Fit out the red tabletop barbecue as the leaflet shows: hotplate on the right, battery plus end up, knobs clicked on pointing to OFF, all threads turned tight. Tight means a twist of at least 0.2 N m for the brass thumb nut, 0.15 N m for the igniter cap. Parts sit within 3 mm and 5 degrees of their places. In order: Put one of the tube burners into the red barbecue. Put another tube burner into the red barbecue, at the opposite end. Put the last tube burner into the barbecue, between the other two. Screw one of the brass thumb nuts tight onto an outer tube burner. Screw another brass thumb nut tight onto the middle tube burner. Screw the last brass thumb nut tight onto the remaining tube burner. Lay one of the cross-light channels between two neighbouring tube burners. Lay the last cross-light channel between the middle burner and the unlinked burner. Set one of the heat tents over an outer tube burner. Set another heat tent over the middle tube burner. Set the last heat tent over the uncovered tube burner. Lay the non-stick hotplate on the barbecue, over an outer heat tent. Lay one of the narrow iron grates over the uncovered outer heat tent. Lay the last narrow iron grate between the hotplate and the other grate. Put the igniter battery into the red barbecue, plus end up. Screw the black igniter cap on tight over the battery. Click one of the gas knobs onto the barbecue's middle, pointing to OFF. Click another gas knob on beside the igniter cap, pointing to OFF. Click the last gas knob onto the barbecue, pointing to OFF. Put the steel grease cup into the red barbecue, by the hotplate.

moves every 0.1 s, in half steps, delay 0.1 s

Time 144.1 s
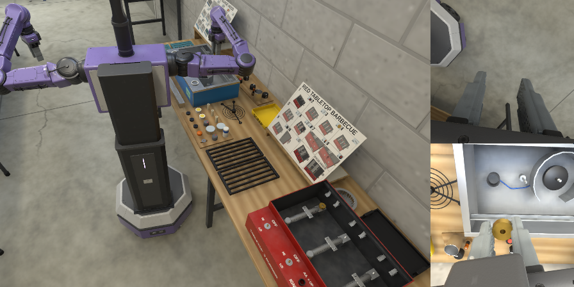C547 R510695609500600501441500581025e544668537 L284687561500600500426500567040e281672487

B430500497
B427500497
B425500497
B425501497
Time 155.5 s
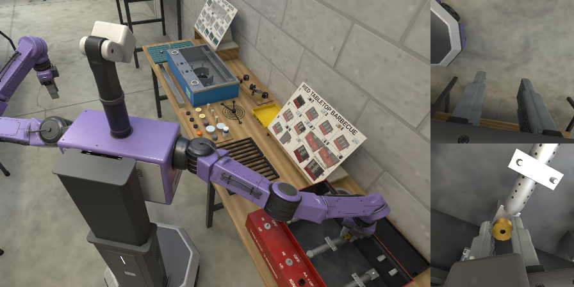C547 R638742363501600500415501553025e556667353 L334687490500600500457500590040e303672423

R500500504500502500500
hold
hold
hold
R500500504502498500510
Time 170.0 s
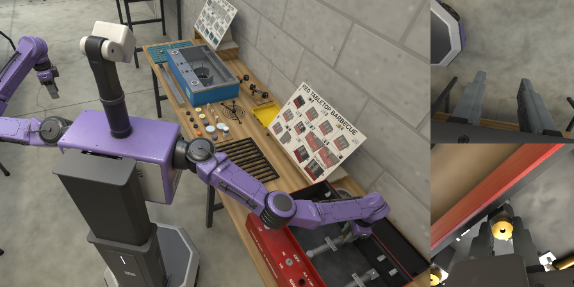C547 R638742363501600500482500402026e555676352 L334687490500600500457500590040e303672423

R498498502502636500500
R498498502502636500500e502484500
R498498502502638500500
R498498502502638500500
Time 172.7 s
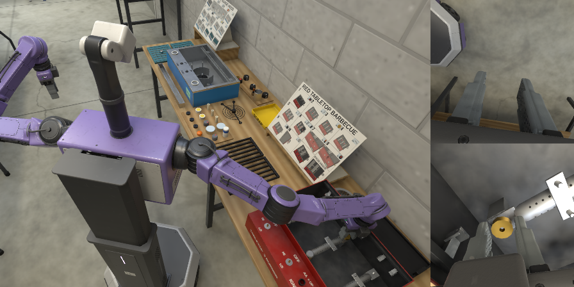C547 R638742364500600500401500484032e556671352 L334687490500600500457500590040e303672423

R500500498500364500500
R500500500500364500500
R500500500498364500500e496520500
R500500500498362500500
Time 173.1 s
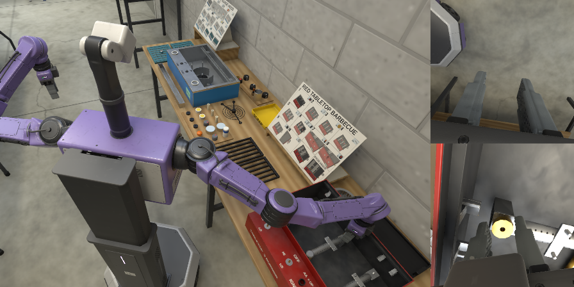C547 R638742363500600501445500416032e555674352 L334687490500600500457500590040e303672423

R500500500500362500500e498524502
R500500500500362500500
R500500500500364500500
R500500500500364498500e496520500
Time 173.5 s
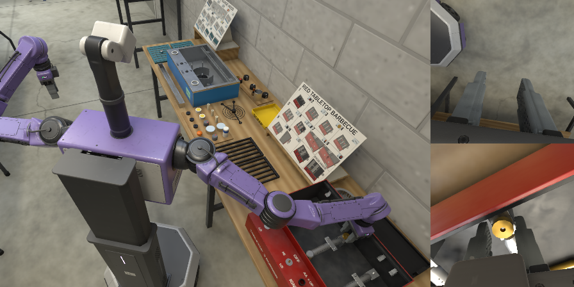C547 R638742363500600500524500403032e555678352 L334687490500600500457500590040e303672423

R500500500498364500500
R500500500500364500500e496522503
R500500500498362500500
R500500500500364500500
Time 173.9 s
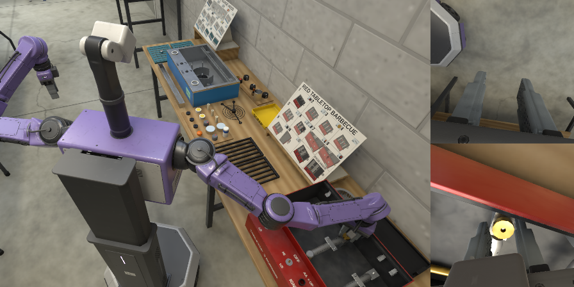C547 R638742363500600500587500452032e555681352 L334687490500600500457500590040e303672423

R500500500500362500500e498516504
R500498500500364500500
R500500500500364498500e500522504
R500500500500364498500
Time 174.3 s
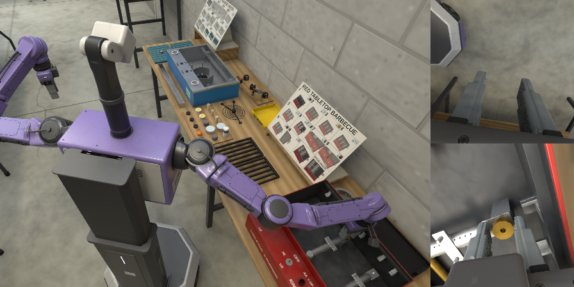C547 R638742363500600500595500531032e555683353 L334687490500600500457500590040e303673423

R500500500500362498500
R500500500498362500500e498510504
R500500500498362500500
R500500500500364500500e501516508
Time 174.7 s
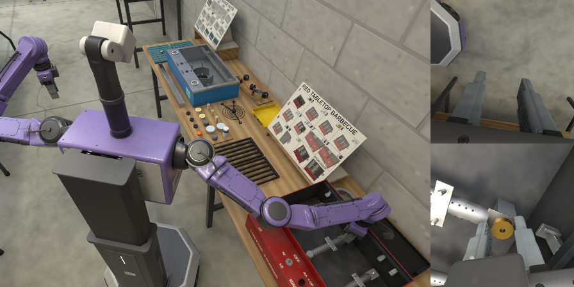C547 R638742363500600500542500591032e554686354 L334687490500600500457500590040e303672423

R500500500500364500500
R500500500500388500500
R500500500500430500500
hold
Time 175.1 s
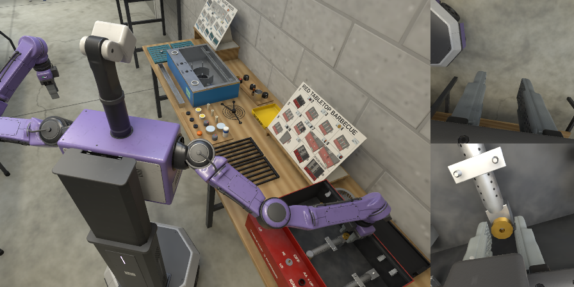C547 R638742364500600500464500593031e554688355 L334687490500600500457500590040e303672423

hold
hold
R500500500500502498489
hold
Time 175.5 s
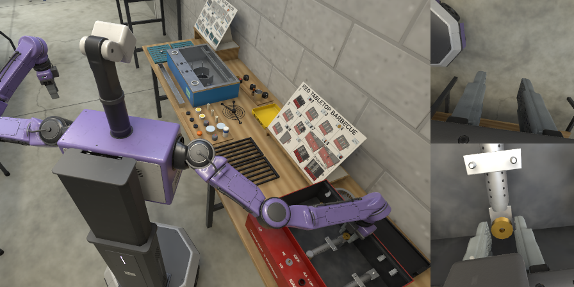C547 R638742364500600500453500588031e554688355 L334687490500600500457500590040e303672423

hold
hold
R498500500500508502500
R498500500500546502500e502500502
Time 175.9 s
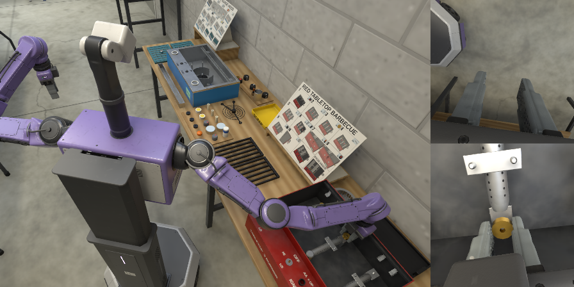C547 R638742363501600500453500588026e554688354 L334687490500600500457500590040e303672423

R498500500500590502500
R498500502500624500500e500498498
R498500502500634500500
R498500502500636500500
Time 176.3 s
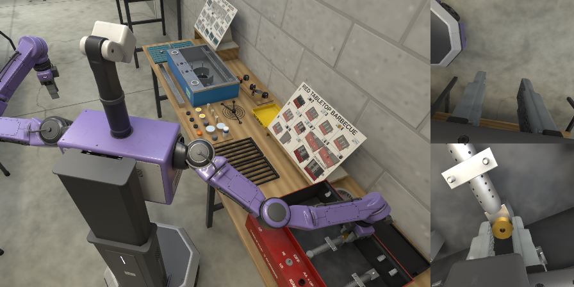C547 R638742363500600500493500600026e554687354 L334687490500600500457500590040e303672423

R498498502502638500500e501488494
R498498502502638500500
R498498502502638500500
R498498502502638500500e504486497
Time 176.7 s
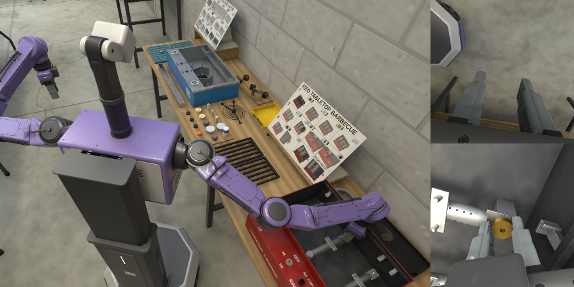C547 R638742363501600500568500573026e554685353 L334687490500600500457500590040e303672423

R498498502502638500500
R498498500502638500500e502492498
R498498500500636502500
R498498500502636502500
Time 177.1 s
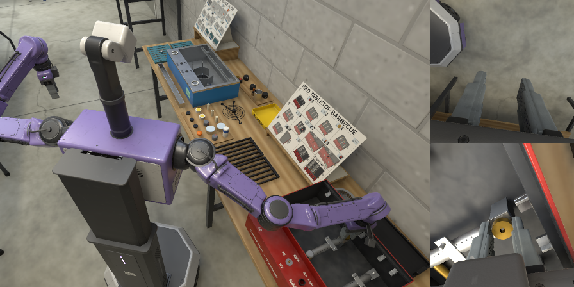C547 R638742364501600500600499499026e554683352 L334687490500600500457500590040e303672423

R498498500500636502500e500480498
R498498500500638500500
R498498502500638500500e500486496
R498498502500638500500
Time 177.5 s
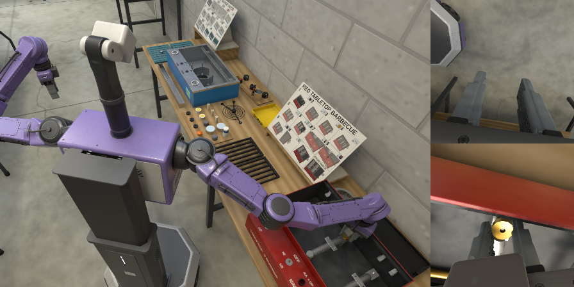C547 R638742363500600500568500426026e555680352 L334687490500600500457500590040e303672423

R498498502502638500500
R498498502502638502500e504482502
R498498502502638500500
R500498502500636500500
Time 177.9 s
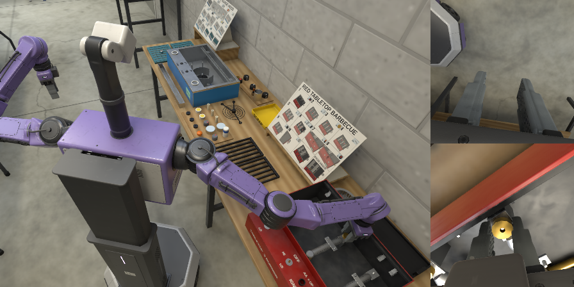C547 R638742363500600500491500400025e555676352 L334687490500600500457500590040e303672423

R500498502500636500500e500480500
R500498502502636500500
R500498500502638500500
R500498500502638500500e502478502
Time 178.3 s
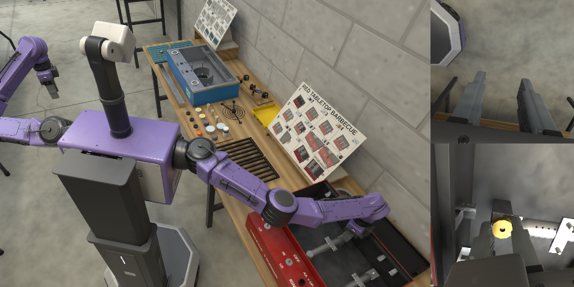C547 R638742363500600500421500438024e556673352 L334687490500600500457500590040e303672423

R500498500500638500500
R498498500500636500500e502480500
R498498502500630500500
R498498502500592500500
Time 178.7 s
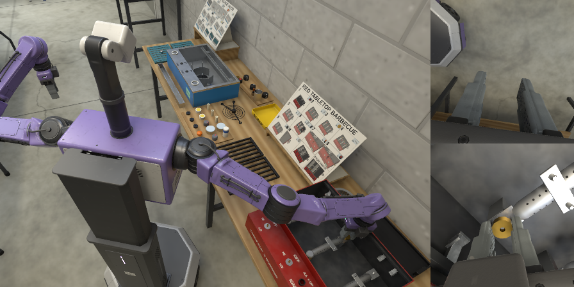C547 R638742363500600500401500516024e556669353 L334687490500600500457500590040e303672423

hold
hold
hold
hold
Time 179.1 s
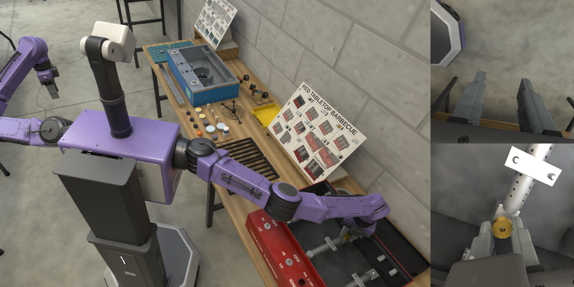C547 R638742363501600500416500554024e557667353 L334687490500600500457500590040e303672423

R498498502500500500510
R498498502500500500507
hold
hold
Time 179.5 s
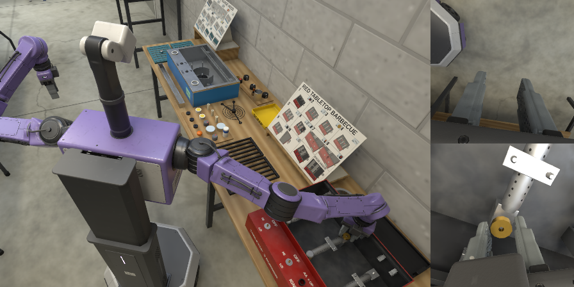C547 R638742364501600500416501554031e557667353 L334687490500600500457500590040e303672423

R500500498500474500500
R500500498500432500500e498518498
R500500500500392500500
R500500500500372500500
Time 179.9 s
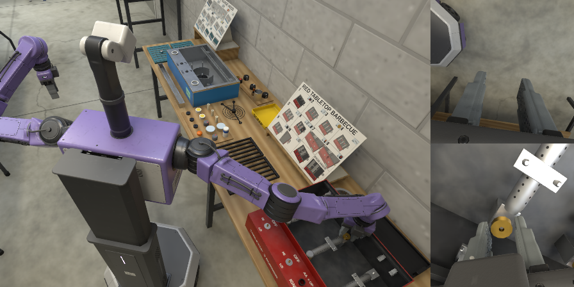C547 R638742364501600500406500534031e556667353 L334687490500600500457500590040e303672423

R500500500498366500500e498522498
R500500498498366500500
R500500500498366500500e498526498
R500500498500366500500
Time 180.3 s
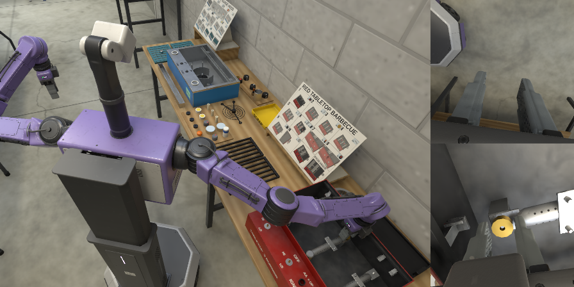C547 R638742364501600500410500457031e556671352 L334687490500600500457500590040e303672423

R500500500500364500500
R500500500500364500500e496520500
R500500500498366500500
R500500500498366500500e498524502
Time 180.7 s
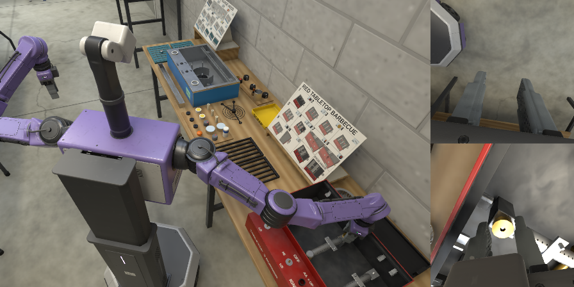C547 R638742364500600501469501405031e555675352 L334687490500600500457500590040e303672423

R500498500498366500500
R500500500500366500500
R500500500500366500500e496518502
R498500500500366500500
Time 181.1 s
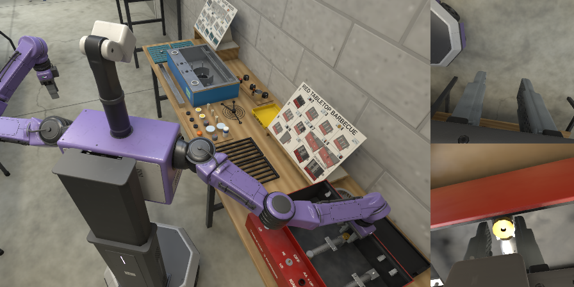C547 R638742364500600500547500412031e555678352 L334687490500600500457500590040e303672423

R500500500500364500500e498520504
R500500500498364500500
R500500500498366500500e500516504
R500500500498366500500
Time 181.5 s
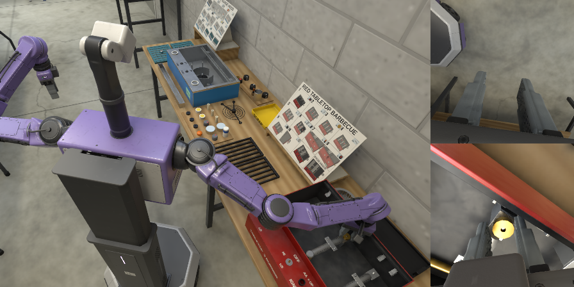C547 R638742363500600500597500474031e555681353 L334687490500600500457500590040e303672423

R500500500500366500500e499520506
R500500500500366500500
R500500500500366500500
R500500500500366498500e498514502
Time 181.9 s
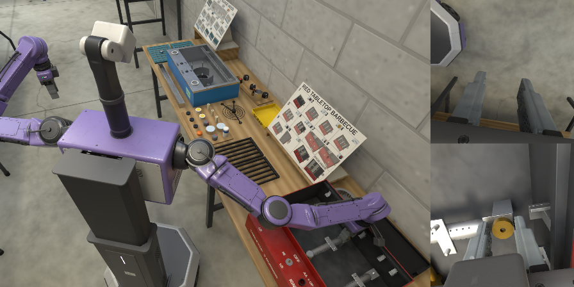C547 R638742364500600500586500551031e554684353 L334687490500600500457500590040e303672423

R500500500500388498500
R500500500500432500500
R500500500
hold
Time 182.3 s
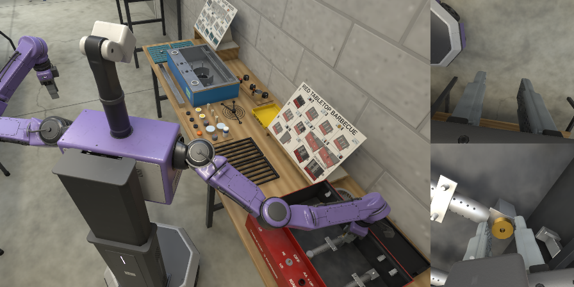C547 R638742363500600500542500591031e554686354 L334687490500600500457500590040e303672423

hold
hold
R500500500500500498483
hold
hold
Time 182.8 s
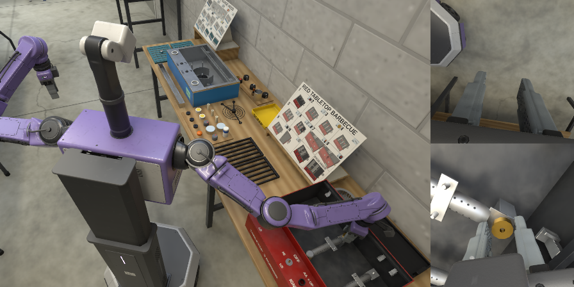C547 R638742364500600500542500591030e554686354 L334687490500600500457500590040e303672423

hold
R500500500500524500500
R500500500502566500500e502494498
R500500500502606500500
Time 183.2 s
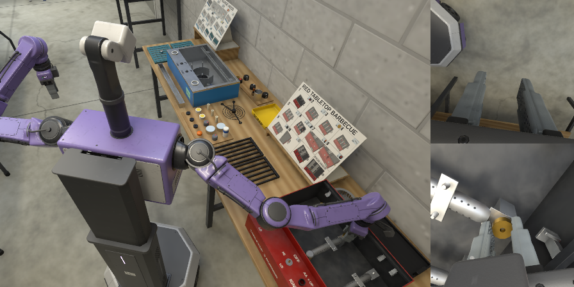C547 R638742363501600500544500590024e554686353 L334687490500600500457500590040e303672423

R500500500502628500500e502492498
R500500500500634500500
R500498500500634500500
R500498500500634500500e502486496
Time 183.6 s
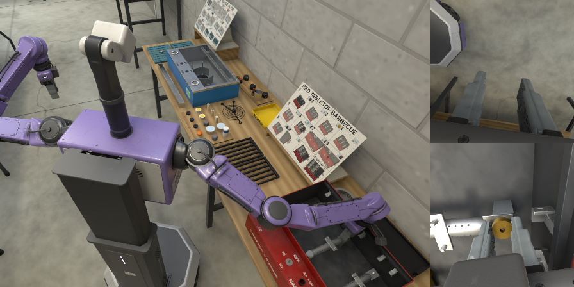C547 R638742364501600500591499542024e554684353 L334687490500600500457500590040e303672423

R498498500502634500500
R498498500502634500500e504492498
R498498500502634500500
R498498500502634502500
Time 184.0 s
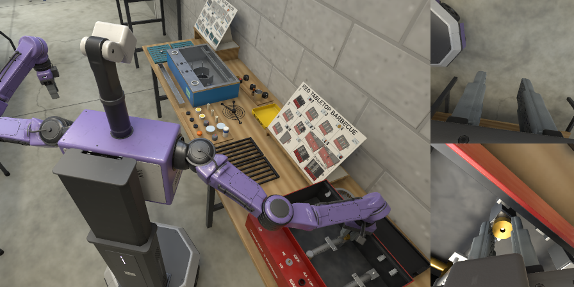C547 R638742363501600500593499464024e554682352 L334687490500600500457500590040e303673423

R498498502502634502500e504482500
R498498502500634502500
R498498502500634502500
R498498502500634500500e502484498
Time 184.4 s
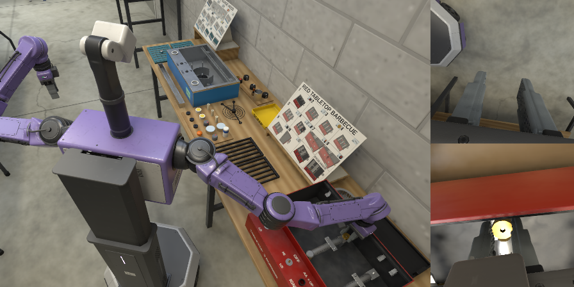C547 R638742363501600500538500408024e555679352 L334687490500600500457500590040e303672423

R498498502502634500500
R498498502502632500500
R498498502502632500500e502482500
R498498502502634500500
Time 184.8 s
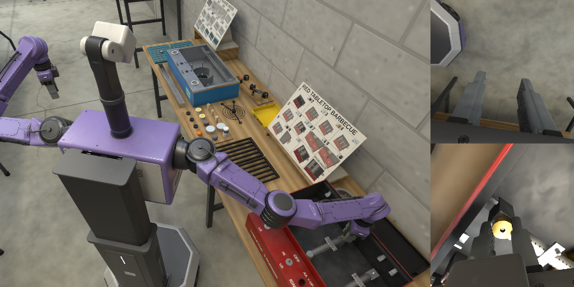C547 R638742363500600500460500408024e555675352 L334687490500600500457500590040e303672423

R498498502502634500500
R498498502502634500500e502482500
R498498504502634500500
R498498504502610500500
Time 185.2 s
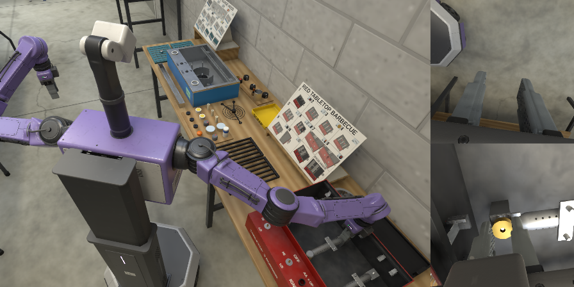C547 R638742363500600500406500465024e556672352 L334687490500600500457500590040e303672423

R498498504500568500500
hold
hold
hold
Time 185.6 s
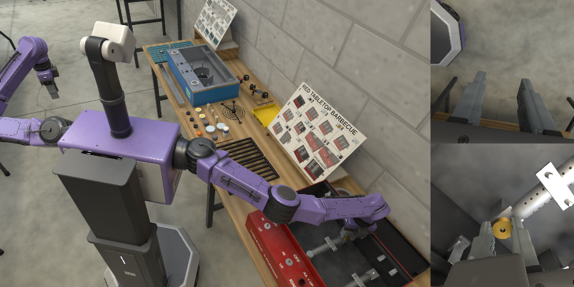C547 R638742363500600500401500514024e556669353 L334687490500600500457500590040e303672423

R500498504502522500500
R500498504502544500500
R500498504502564500500e502494502
R500498504500564500500
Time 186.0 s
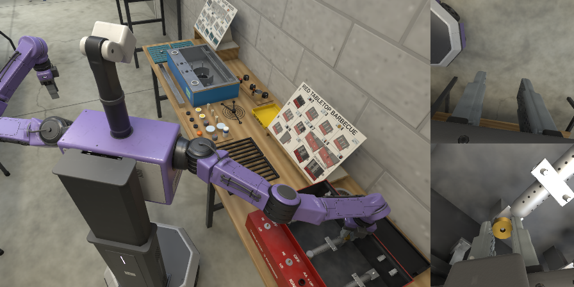C547 R638742363500600500403500525024e556669353 L334687490500600500457500590040e303672423

R500498504500546500500
hold
hold
hold
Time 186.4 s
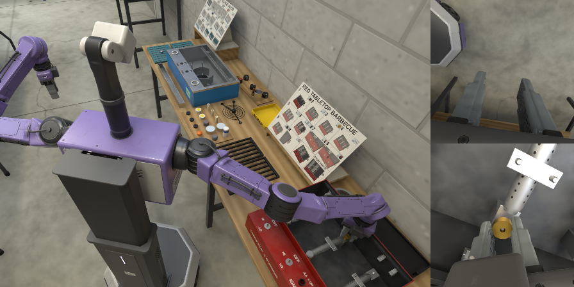C547 R638742363500600500415500552024e557668353 L334687490500600500457500590040e303673423

R500498502502500500510
R500498502502500500508
R498498500500494500500
R500500500500456500500
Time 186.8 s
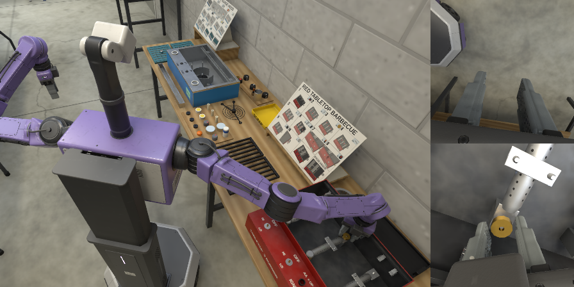C547 R638742364500600500415500553032e557668353 L334687490500600500457500590040e303673423

R500500500500414500500
R500500500500382500500e495522495
R500500500500372498500
R500500500500370498500
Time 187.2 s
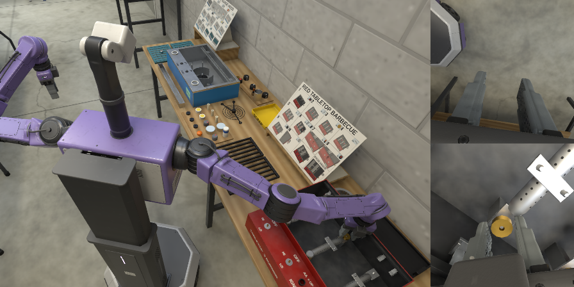C547 R638742364500600500401500515032e556669353 L334687490500600500457500590040e303673423

R500500498498370500500e496524498
R500500500498370500500
R500500500500376500500
R500500500500412500500
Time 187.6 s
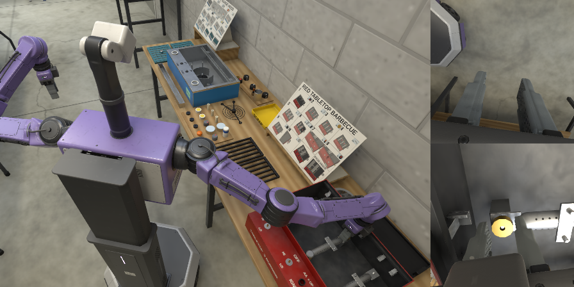C547 R638742364500600500419500441032e556673352 L334687490500600500457500590040e303672423

hold
hold
R500500500500498500500
hold
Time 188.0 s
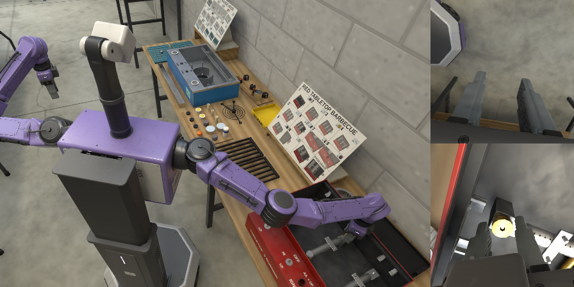C547 R638742363500600500447500415032e555674352 L334687490500600500457500590040e303672423

hold
R500500500500500500482
hold
hold
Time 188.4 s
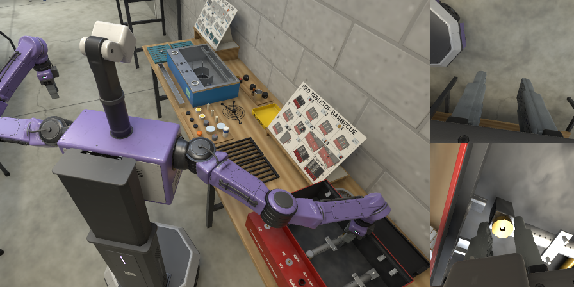C547 R638742363500600500448500415024e555674352 L334687490500600500457500590040e303672423

hold
R500500502500504500500
R500500502500520500500
R500500502500536500500e500498500
R500500502500534500500
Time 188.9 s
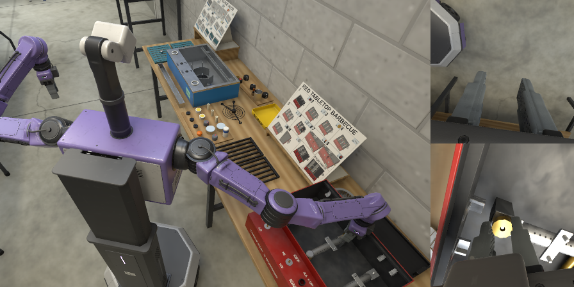C547 R638742363500600500443500418024e555674352 L334687490500600500457500590040e303672423

hold
R500500500500508500500
hold
hold
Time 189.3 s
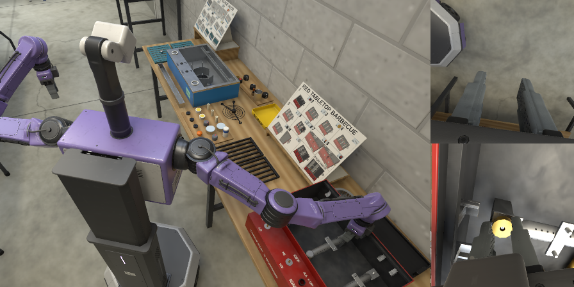C547 R638742363500600500434500425024e555674352 L334687490500600500457500590040e303673423

R500500500500522500500
R500500500500538500500
R500500502500536500500
R500500502500522500500
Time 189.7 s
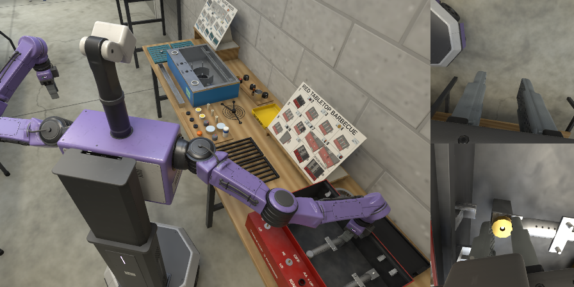C547 R638742363500600500425500434024e556673352 L334687490500600500457500590040e303672423

hold
hold
hold
R500500500502502500510
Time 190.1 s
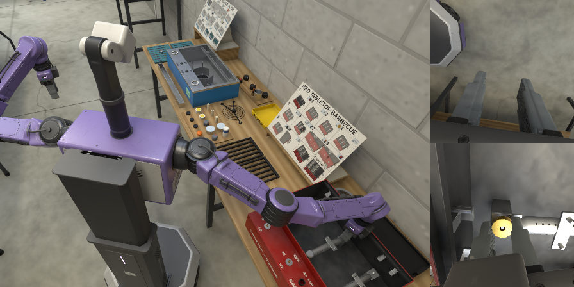C547 R638742363500600499422500437024e556673352 L334687490500600500457500590040e303672423

R500500500502502500507
hold
hold
R500490500
